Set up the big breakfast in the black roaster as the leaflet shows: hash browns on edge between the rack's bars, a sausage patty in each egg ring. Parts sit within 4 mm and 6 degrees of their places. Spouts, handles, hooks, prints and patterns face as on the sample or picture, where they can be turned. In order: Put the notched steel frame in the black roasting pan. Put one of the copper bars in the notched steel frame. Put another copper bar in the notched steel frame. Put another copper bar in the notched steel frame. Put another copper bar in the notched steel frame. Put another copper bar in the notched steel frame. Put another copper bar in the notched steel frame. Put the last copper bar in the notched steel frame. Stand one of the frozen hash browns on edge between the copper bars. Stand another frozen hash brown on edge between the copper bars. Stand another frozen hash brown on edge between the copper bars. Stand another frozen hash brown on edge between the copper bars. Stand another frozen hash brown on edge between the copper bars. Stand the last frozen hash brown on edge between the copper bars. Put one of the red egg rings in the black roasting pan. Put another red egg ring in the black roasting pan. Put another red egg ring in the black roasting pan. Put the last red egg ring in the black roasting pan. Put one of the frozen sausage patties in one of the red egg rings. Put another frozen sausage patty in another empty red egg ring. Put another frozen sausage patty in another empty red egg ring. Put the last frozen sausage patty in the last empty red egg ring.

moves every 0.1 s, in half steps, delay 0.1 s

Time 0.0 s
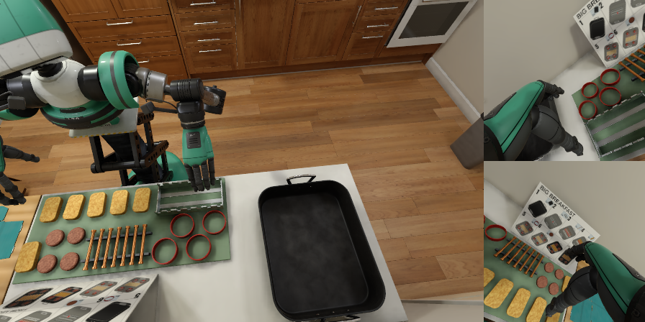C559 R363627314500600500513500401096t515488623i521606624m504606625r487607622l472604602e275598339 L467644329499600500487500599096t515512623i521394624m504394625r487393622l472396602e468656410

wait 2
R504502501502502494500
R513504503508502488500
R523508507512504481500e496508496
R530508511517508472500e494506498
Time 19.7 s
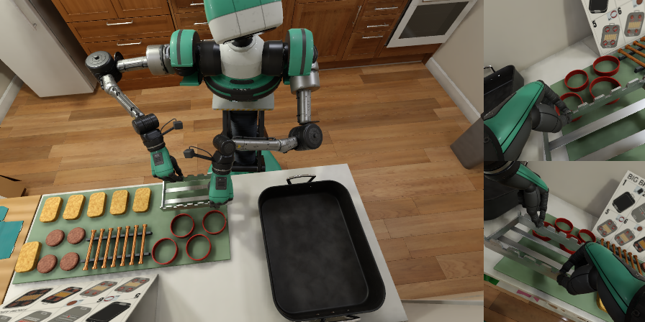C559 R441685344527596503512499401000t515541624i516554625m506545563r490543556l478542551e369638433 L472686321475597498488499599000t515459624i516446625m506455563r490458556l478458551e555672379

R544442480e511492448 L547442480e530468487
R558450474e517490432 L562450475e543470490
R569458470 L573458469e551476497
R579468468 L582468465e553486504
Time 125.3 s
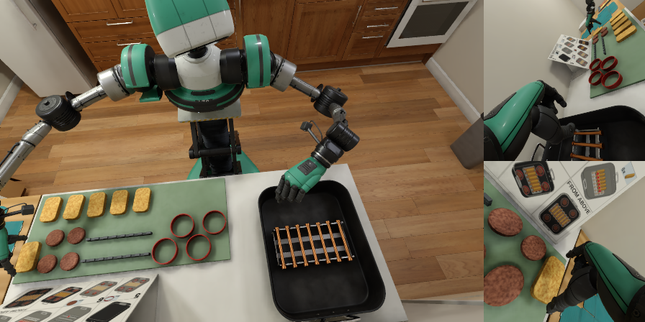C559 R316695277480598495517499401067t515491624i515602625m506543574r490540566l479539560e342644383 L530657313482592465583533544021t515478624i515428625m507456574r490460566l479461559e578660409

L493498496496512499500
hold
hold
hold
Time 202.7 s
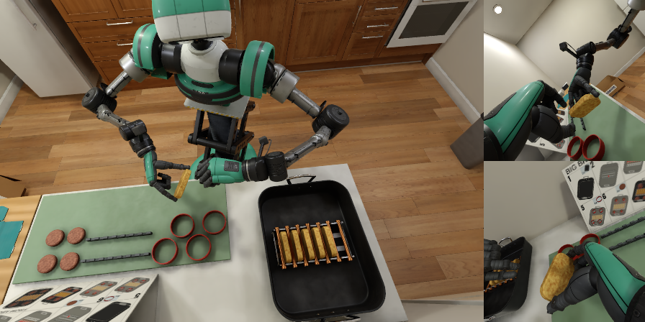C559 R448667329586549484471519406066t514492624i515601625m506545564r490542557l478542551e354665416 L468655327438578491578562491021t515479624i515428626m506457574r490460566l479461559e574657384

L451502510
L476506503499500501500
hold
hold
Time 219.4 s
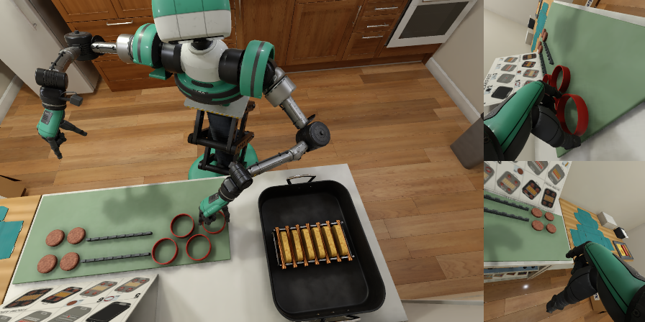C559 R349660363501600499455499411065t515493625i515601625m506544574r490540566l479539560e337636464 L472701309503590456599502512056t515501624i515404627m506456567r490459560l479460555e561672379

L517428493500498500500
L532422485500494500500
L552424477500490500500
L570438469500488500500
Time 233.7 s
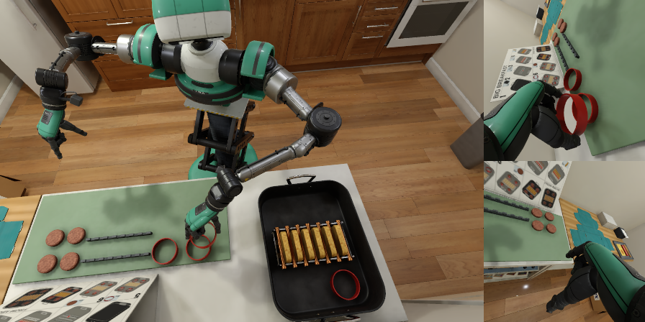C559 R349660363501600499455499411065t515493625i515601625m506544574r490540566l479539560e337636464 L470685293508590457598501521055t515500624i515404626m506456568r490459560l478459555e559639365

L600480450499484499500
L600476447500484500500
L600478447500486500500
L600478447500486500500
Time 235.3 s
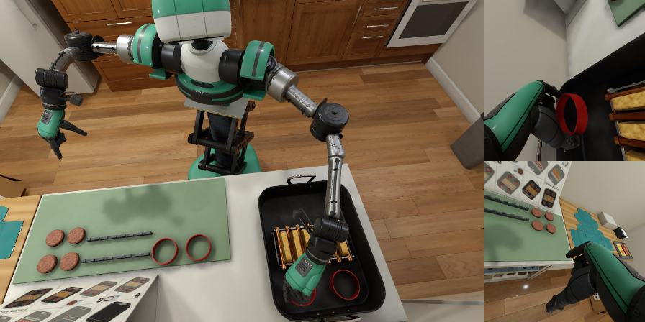C559 R349660363501600499455499411065t515493625i515601625m506544574r490540566l479539560e337636464 L541689257524590463582501557055t515500624i515404626m506456568r490459560l478459555e565641369

L503534500
L500514500500498500500
hold
hold
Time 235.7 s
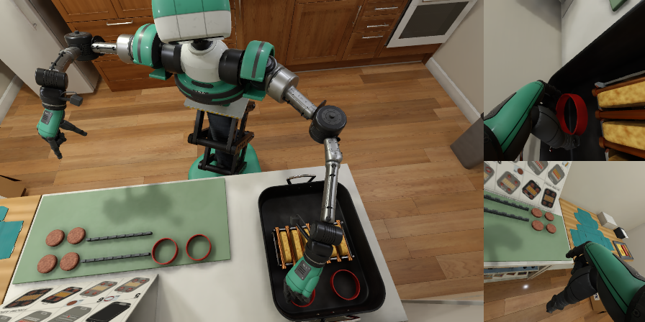C559 R349660363501600499455499411065t515493625i515601625m506544574r490540566l479539560e337636464 L542697257526590464580501560055t515500624i515404626m506456568r490459560l478459555e564643369

hold
L501506501
L500512503499500499500
L500522503
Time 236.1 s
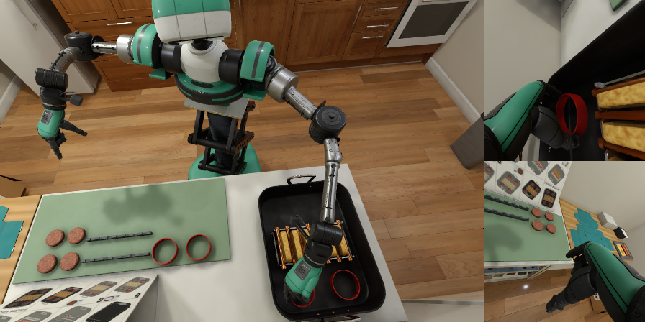C559 R349660363501600499455499411065t515493625i515601625m506544574r490540566l479539560e337636464 L542698257526590464580501560055t515500624i515404626m506456568r490459560l478459555e564643369

L499526501499500499500
L500526500
L500522500
L500518500
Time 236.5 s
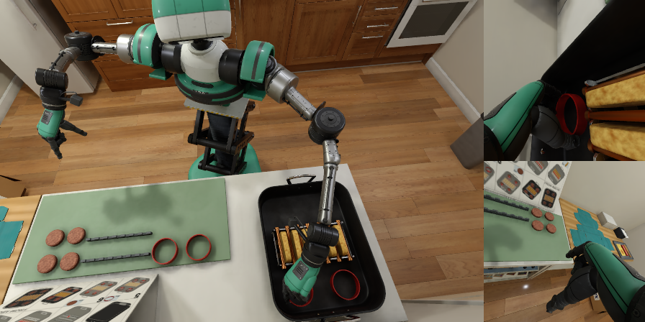C559 R349660363501600499455499411065t515493625i515601625m506544574r490540566l479539560e337636464 L542703257527589463580501560055t515500624i515404626m506456568r490459560l478459555e564644369

L500514500
L500508500t500499500i500501500
Lt500501500i500499500
Lt500501500i500499500
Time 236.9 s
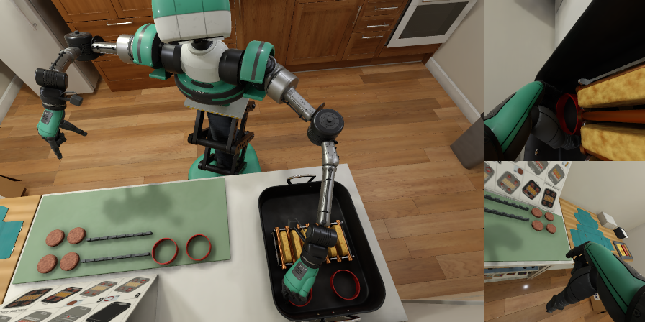C559 R349660363501600499455499411065t515493625i515601625m506544574r490540566l479539560e337636464 L542705257526589463580501560056t515500624i515403626m506456568r490459560l478459555e563646369

Lt500502500i500498500
Lt500503500i500498499
hold
hold
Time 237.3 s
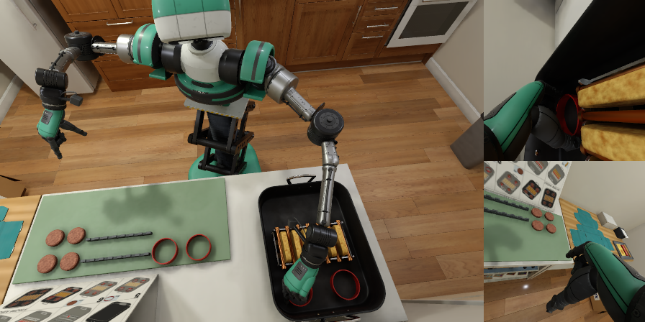C559 R349660363501600499455499411065t515493625i515601625m506544574r490540566l479539560e337636464 L542705257526589463580501560059t515503624i515403626m506456568r490459560l478459555e563646369

hold
Li500496499
hold
Lt500502500m500500501r500500501l500500501
Lt500503500m500501504r500500502l500501502
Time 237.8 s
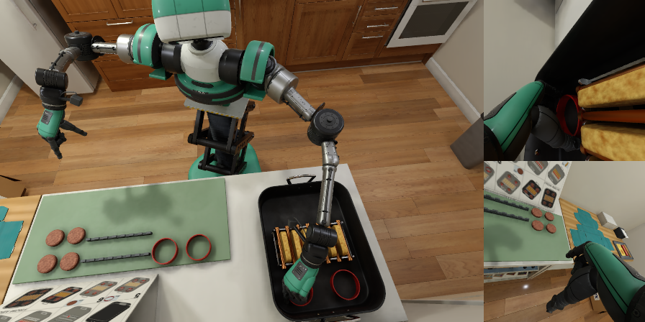C559 R349660363501600499455499411065t515493625i515601625m506544574r490540566l479539560e337636464 L542705257526589463580501560060t515504624i515401626m506456568r490459560l478459555e563646369

Lm500501505r500502503l501502503
L500492500m500500504r500501503l501501503
L499480501m500500503l500500502
L499460501r500500502l500500502
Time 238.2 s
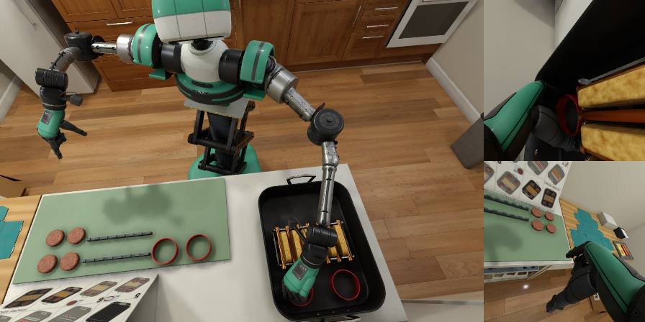C559 R349660363501600499455499411065t515493625i515601625m506544574r490540566l479539560e337636464 L542705257526589463580501560063t515507624i515400626m506457573r491461563l479461558e563646369

L499446501i500499499
L496424502r500500502
L492406503
L483390504501500501500e503462500
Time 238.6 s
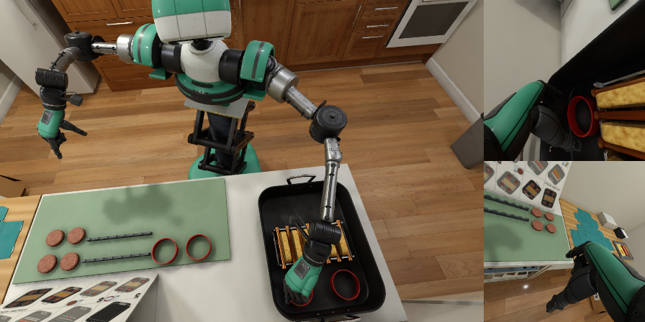C559 R349660363501600499455499411065t515493625i515601625m506544574r490540566l479539560e337636464 L542697257527589463580501560063t515507624i515402626m506457574r491461565l479461559e565642370

L472392507503500503500e498462496
L461402511504500504500e494468495
L450422514504500504500e493476493
L439440515504500504500
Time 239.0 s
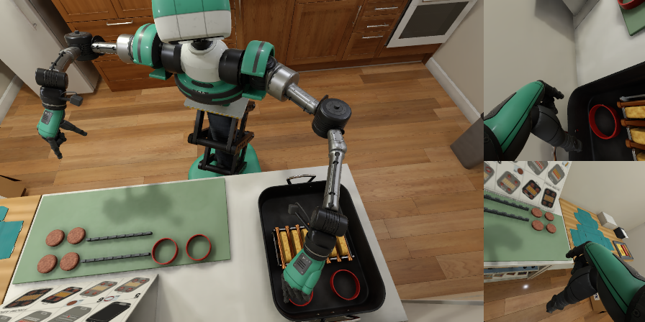C559 R349660363501600499455499411065t515493625i515601625m506544574r490540566l479539560e337636464 L536674259525590464580501560062t515507624i515404626m506457574r491460566l479461560e565636369

L429464517506500502500
L416484519506500502500
L402502523504500504500
L394520526504500504500
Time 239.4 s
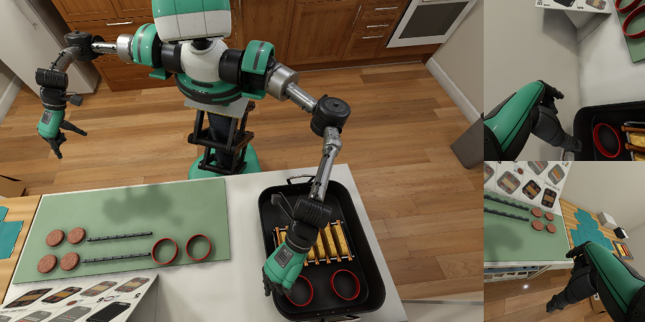C559 R349660363501600499455499411065t515493625i515601625m506544574r490540566l479539560e337636464 L522665262523592467580501560062t515507624i515404626m506457574r491460566l479461560e563633367

L390532528504500504500e478500483
L391538526504500504500e473500482
L391540526506500505500e466504475
L391540526506500505500e460508473
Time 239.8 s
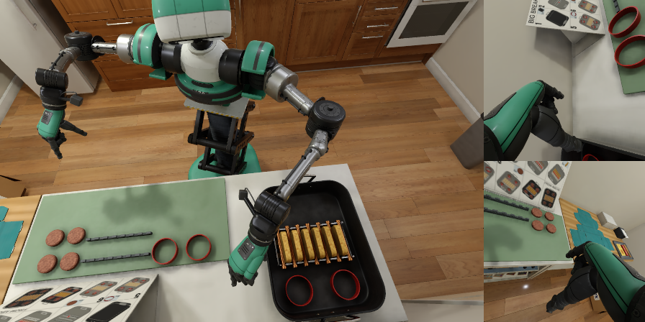C559 R349660363501600499455499411065t515493625i515601625m506544574r490540566l479539560e337636464 L500671267521593470580501560062t515507624i515404626m506457574r491460566l479461560e558633364

L393540528506500505500e456508471
L392536525504500504500
L393538528504500504500
L393540528506502505500
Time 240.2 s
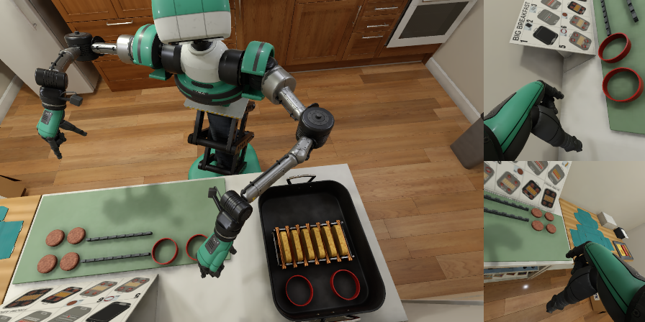C559 R349660363501600499455499411065t515493625i515601625m506544574r490540566l479539560e337636464 L478679272518595474580501560062t515507624i515404626m506457574r491460566l479461560e549634358

L393538528506502505500
L391538526506500505500e432510477
L391538526504500504500e427508480
L395536525504500504500e425510485
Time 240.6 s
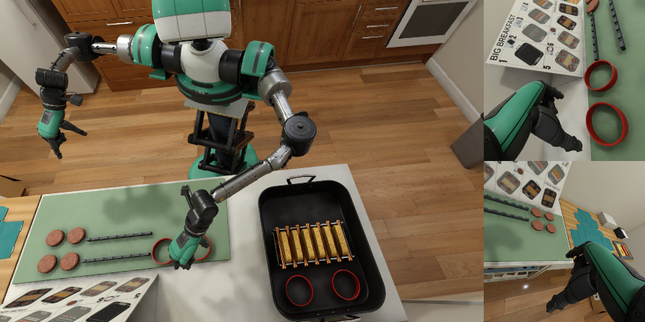C559 R349660363501600499455499411065t515493625i515601625m506544574r490540566l479539560e337636464 L456687278515596478580501560062t515507624i515404626m506457574r491460566l479461560e537637353

L402536526504500504500
L419530522
L440520513502500504500
L465512506
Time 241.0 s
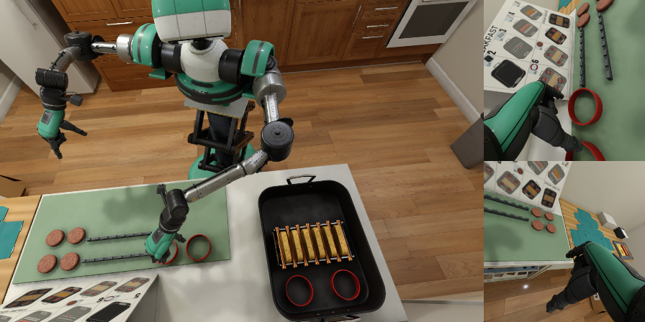C559 R349660363501600499455499411065t515493625i515601625m506544574r490540566l479539560e337636464 L436694283513597481580501560062t515507624i515404626m506457574r491460566l479461560e522640351

L486506504
hold
hold
hold
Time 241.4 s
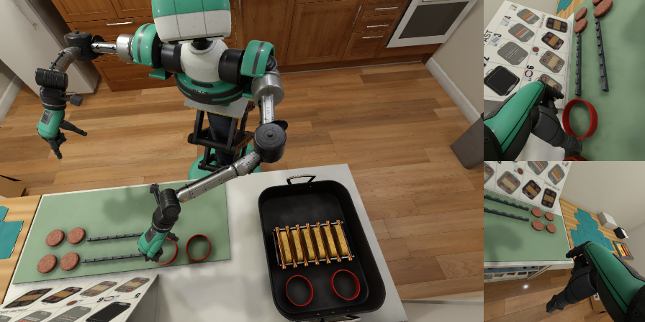C559 R349660363501600499455499411065t515493625i515601625m506544574r490540566l479539560e337636464 L432696284511598482580502560062t515507624i515404626m506457574r491460566l479461560e519641350

L501504499
L503510500501500499500
L501518501
L501524501
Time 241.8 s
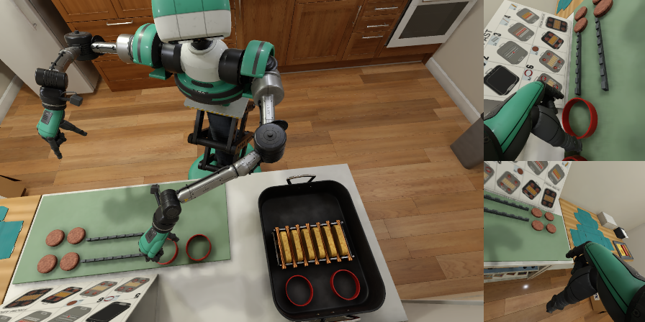C559 R349660363501600499455499411065t515493625i515601625m506544574r490540566l479539560e337636464 L432697284512598482580502560062t515507624i515404626m506457574r491460566l479461560e518642350

L500524500
L500522500
L500516500
L501514501
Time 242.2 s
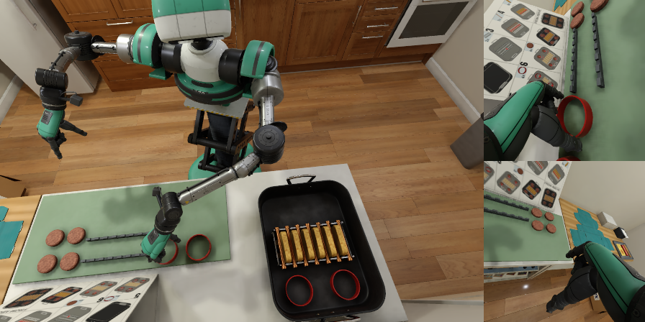C559 R349660363501600499455499411065t515493625i515601625m506544574r490540566l479539560e337636464 L432702284512598482580501560062t515507624i515404626m506457574r491460566l479461560e518644351

hold
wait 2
Lt500493500i500499499
Li500499499
L500500500t500494500i500498499
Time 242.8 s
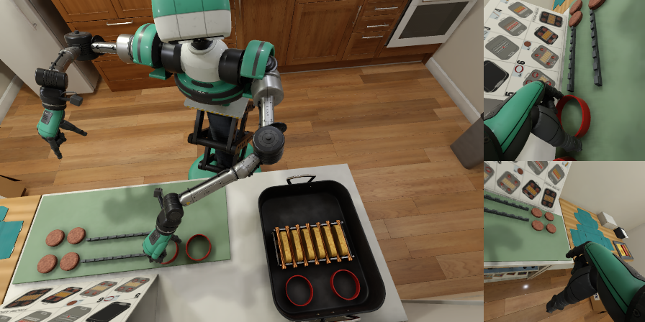C559 R349660363501600499455499411065t515493625i515601625m506544574r490540566l479539560e337636464 L432703284512598482580501560059t515505624i515404627m506457574r491460566l479461560e518645351

Lt500497501r499499499
Lt500495502i500499500m500500497r500500498l500500498
Lt500494501i500501500r500500497
Li500501500m500500497r500500497l501500497
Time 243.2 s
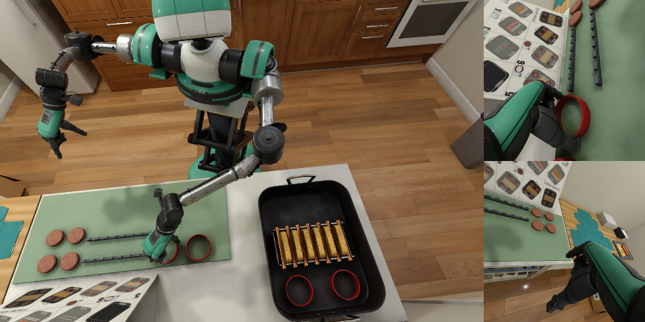C559 R349660363501600499455499411065t515493625i515601625m506544574r490540566l479539560e337636464 L432703284512598482580501560057t515503625i515405627m506457573r490460565l479461559e518645351

Lt500497500m500500497r500500497
Lt500497500i500503500m500500497r500499498l500499498
Lm500500497r500499498
Ll500499499
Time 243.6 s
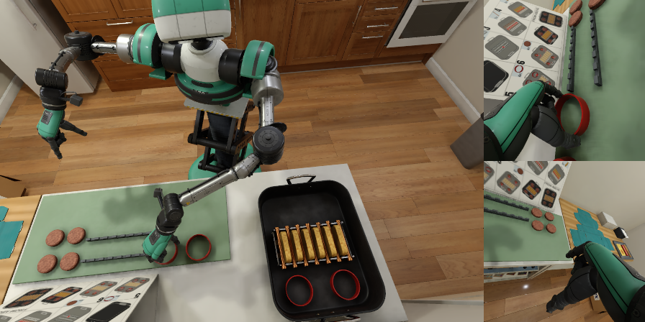C559 R349660363501600499455499411065t515493625i515601625m506544574r490540566l479539560e337636464 L432704284512598482580501560054t515500625i515404626m506457569r490460561l479460556e518645351

L500496500t500496500i500504501r500499499l500499499
L500486500
L501472501
L510456504500502500500e515474498
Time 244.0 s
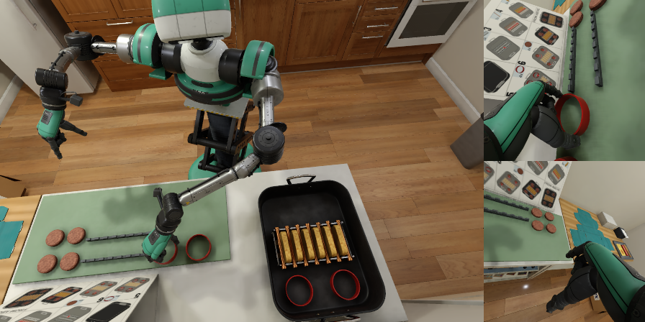C559 R349660363501600499455499411065t515493625i515601625m506544574r490540566l479539560e337636464 L432702284512598482580501560054t515500624i515405626m506457567r490459560l478459555e518644351

L522446509
L549442517500506500500
L575444527500510500500
L597452533500518500500
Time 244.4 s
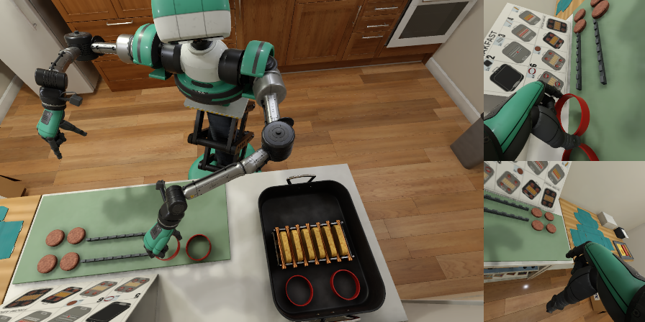C559 R349660363501600499455500411065t515493625i515601625m506544574r490540566l479539560e337636464 L438692286512598481582501558054t515500624i515405626m506457567r490459560l478459554e524639351

L606462538501524501500
L609470540503528500500
L609474540501530499500e603492549
L610476539501530499500e594492554
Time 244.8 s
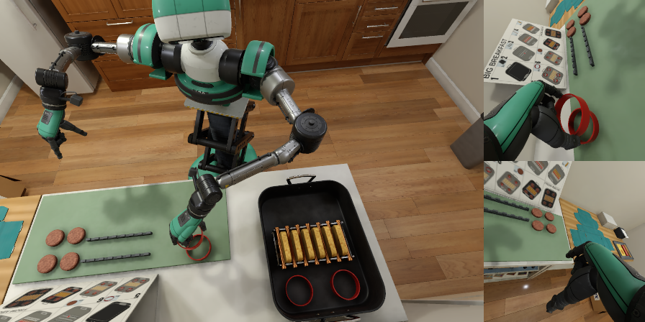C559 R349660363501600499455499411065t515493625i515601625m506544574r490540566l479539560e337636464 L459684294508598480590502544054t515500624i515405626m506457567r490459560l478459554e546638357

L610478539503530500500e587496559
L610478539503532500500
L610480539503532500500
L611478537501530499500
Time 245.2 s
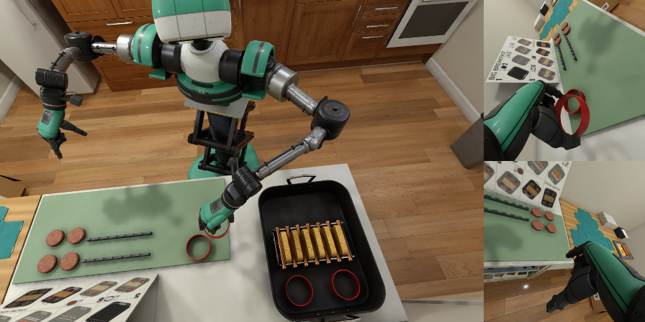C559 R349660363501600499455500411065t515493625i515601625m506544574r490540566l479539560e337636464 L481680301504598479597501524054t515500624i515405626m506457567r490459560l478459554e564637369

L611480537501530499500
L610478539500532500500
L610482539501532501500
L610490539503530500500
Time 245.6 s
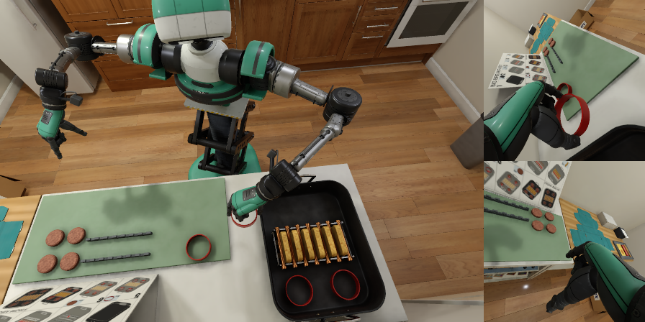C559 R349660363501600499455499411065t515493625i515601625m506544574r490540566l479539560e337636464 L502676309499598478600502503054t515500624i515405626m506457567r490459560l478459554e576637382

L610500536503530500500
L598514534501528499500
L585528528501526499500
L568546523501524499500
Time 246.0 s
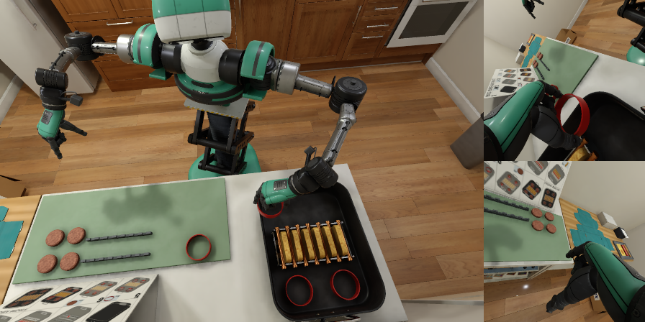C559 R349660363501600499455499411065t515493625i515601625m506544574r490540566l479539560e337636464 L522676317495598479599502483054t515500624i515405626m506457567r490459560l478459554e582636394

L556560518503522500500
L539572513503522500500
L527576508500520500500
L513564503500516500500
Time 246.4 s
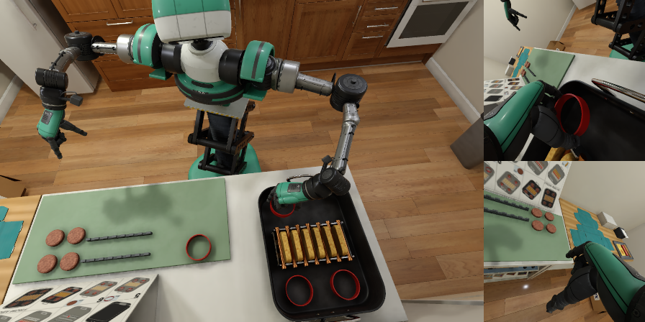C559 R349660363501600499455499411065t515493625i515601625m506544574r490540566l479539560e337636464 L533689320491598481595502468054t515500624i515405626m506457567r490459560l478459554e584636397

L506544502500512500500
L500522500
hold
hold
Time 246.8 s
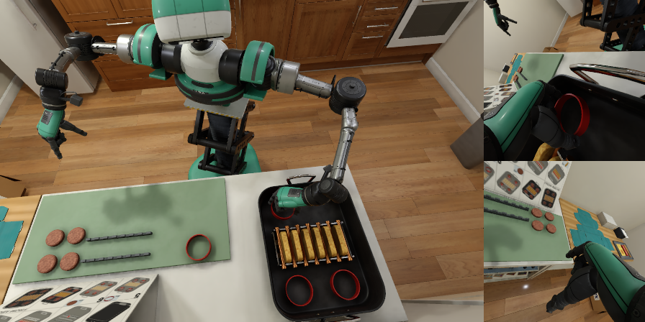C559 R349660363501600499455499411065t515493625i515601625m506544574r490540566l479539560e337636464 L534697320490598482592502461054t515500624i515405626m506457567r490459560l478459554e583638395

hold
L500504497
L500512497
L499520499499502499500
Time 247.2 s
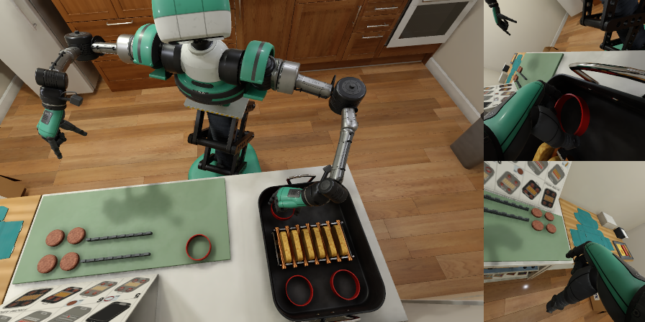C559 R349660363501600499455499411065t515493625i515601625m506544574r490540566l479539560e337636464 L534698320490598482592502461054t515500624i515405626m506457567r490459560l478459554e583638395

L497524500
L499524501
L500522500
L500518500
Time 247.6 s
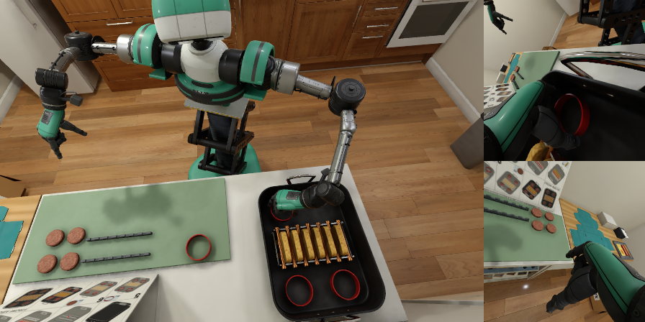C559 R349660363501600499455499411065t515493625i515601625m506544574r490540566l479539560e337636464 L533703320490598481592501461054t515500624i515405626m506457567r490459560l478459554e583638394

L500514500t501497500i500503500
L500508500t500499500i500501500
Lt500501500i500499500
Lt500501500i500498500
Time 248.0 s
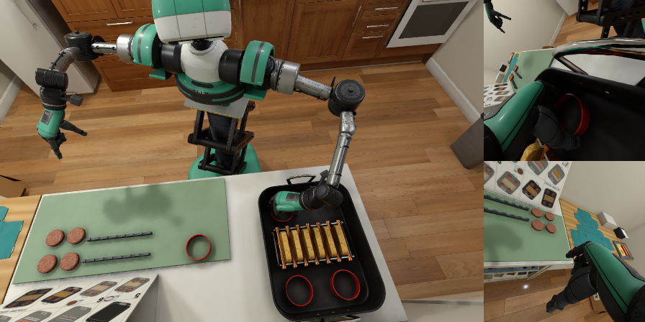C559 R349660363501600499455499411065t515493625i515601625m506544574r490540566l479539560e337636464 L533705320490598481592501461055t515500624i515404626m506457567r490459560l478459554e582639393

Lt500502500i500498500
Lt500503500i500498500
Lt500505500i500498499m500500502r500500501l500501501
Lm500500504r500500502l500501503
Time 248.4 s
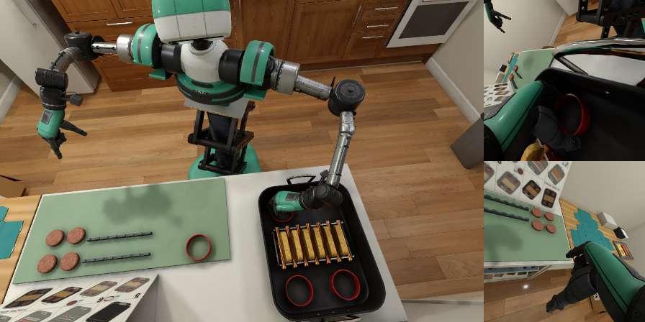C559 R349660363501600499455499411065t515493625i515601625m506544574r490540566l479539560e337636464 L533705320490598481592501461060t515504624i515401626m506457567r490459560l478459555e582639393

Lm500500505r499500503l501502503
Lr500500502l501501502
Lr500500502l500500501
Lr500501501
Lr500501501
hold
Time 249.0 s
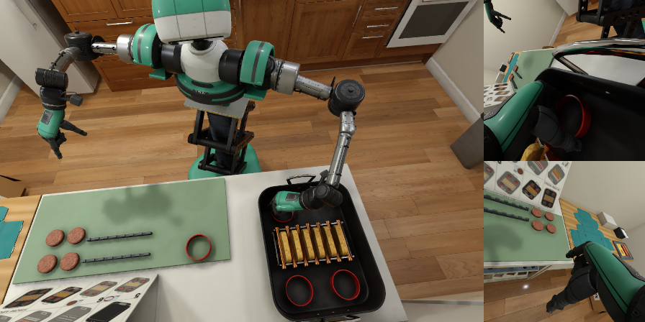C559 R349660363501600499455499411065t515493625i515601625m506544574r490540566l479539560e337636464 L533705320490598481592501461061t515507624i515404627m506457573r490460564l478461558e582639393

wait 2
Lt500493501i500498499m500500502r500500502l501500502
Li500498499
Lt500495500
Lt500498500i500496499
Lt500497501i500499500m500500497r500500497l500500498
hold
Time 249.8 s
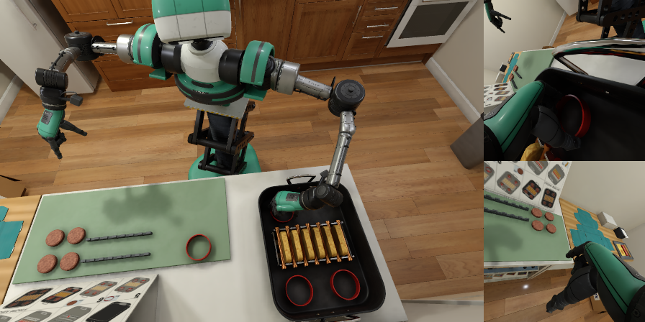C559 R349660363501600499455499411065t515493625i515601625m506544574r490540566l479539560e337636464 L533705320490598481592501461057t515502624i515405627m506457575r490460566l479461560e582639393

Lt500496500i500502500m500500497r500500497l500500497
Lm500500497r500500497
Lm500500497l500500498
Lt500497500i500503500m500500497r500499498l500499498
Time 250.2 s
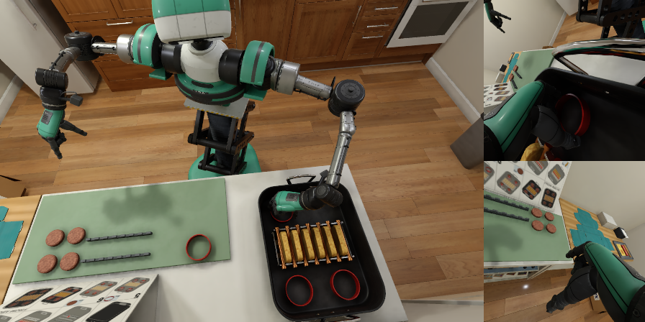C559 R349660363501600499455499411065t515493625i515601625m506544574r490540566l479539560e337636464 L533705320490598481592501461055t515500625i515404626m506457571r490460562l479461557e582639393

Lt500496500i500504500
Lr499499499l500499499
Lt500495500i500504500
L500498500i500505501
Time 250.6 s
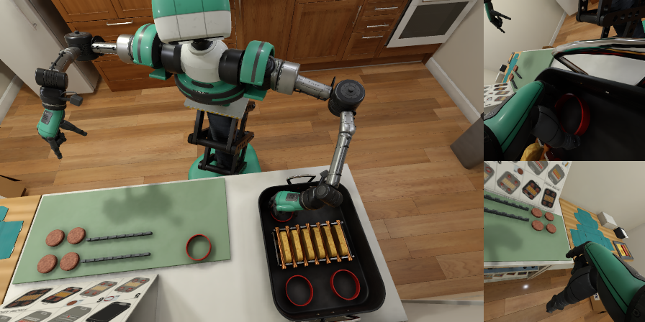C559 R349660363501600499455499411065t515493625i515601625m506544574r490540566l479539560e337636464 L533705320490598481592501461053t516500624i515405626m506457568r490459560l478459555e582639393

L500496500t499494501
hold
hold
L499500501
hold
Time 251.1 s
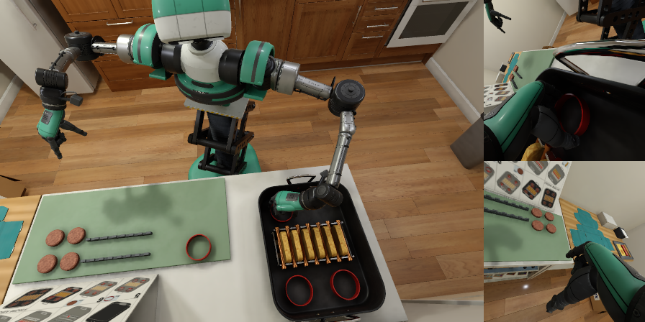C559 R349660363501600499455499411065t515493625i515601625m506544574r490540566l479539560e337636464 L533705320490598481592501461053t515499625i515405626m506457568r490459560l478459555e582639393

L500502500t501496500i500504500
Lt500499500i500501500
Lt500501500i500499500
Lt500501500i500498500
Lt500502500i500498500
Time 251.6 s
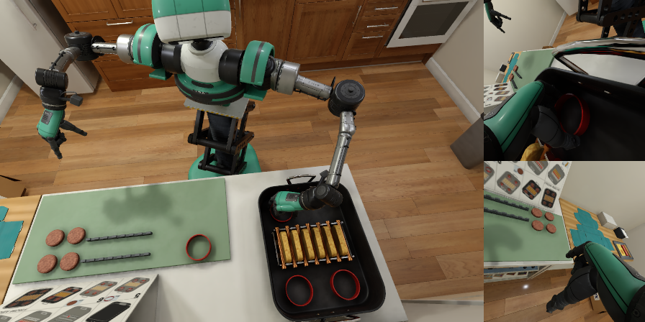C559 R349660363501600499455499411065t515493625i515601625m506544574r490540566l479539560e337636464 L533705320490598481592501461055t515500624i515404626m506457568r490459560l478459555e582639393

Lt500502500i500498500
Lt500505500i500498500m500500501r500500501l500500501
Lm500500504r500501503l500500502
Lt500503500i500499500m500500505
Lm500500504r500501503l500500502
Lm500500503r500500502
